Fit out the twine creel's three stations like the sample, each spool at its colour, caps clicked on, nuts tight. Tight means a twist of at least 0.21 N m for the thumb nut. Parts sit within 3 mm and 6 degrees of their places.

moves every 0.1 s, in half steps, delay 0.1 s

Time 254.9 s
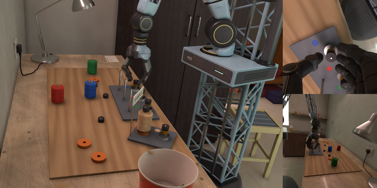C525 R509638592500600500598500482030t500473676i530524678m500526679r470524678e548460608

Rt500502500i500499500m500496499r500500499
Rt500505497i500499499m500494498r500500499
Rt500511494i500497497m500488496r500498498
Rt500517491i500492496m500486495r500493497
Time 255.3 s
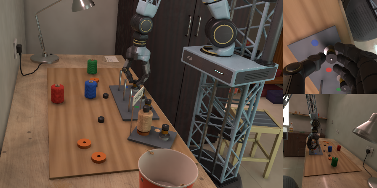C525 R510638592500600500598500481023t500479675i530519678m500525679r470520677e547461608

R499500502500520500500t500516493
R499498502500558500500t500516493i500494498m500483495r500493498
R501498502500586500500t500515494i500497500r500496500e509496467
R501498502499596502500
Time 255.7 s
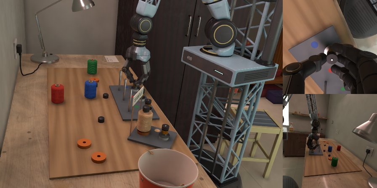C525 R509639593500600500593500464021t500482674i530512674m500526678r470513675e547461607

R501498502499598502500i500499500m500482495
R501498502500598500500t500515494i500499500m500481495r500499500
R502498501500598500500
R502498501500596500500
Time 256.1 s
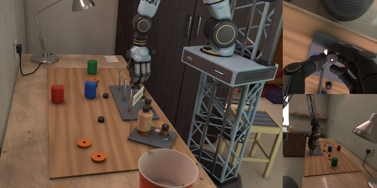C525 R510639593500600500548500412020t500482674i530510674m500526679r470511675e548460600

R502500501500588500500e508500461
R500500500500572500500t500517493i500498500m500480494r500499500
R501498498502560501500
R500500500502556501500
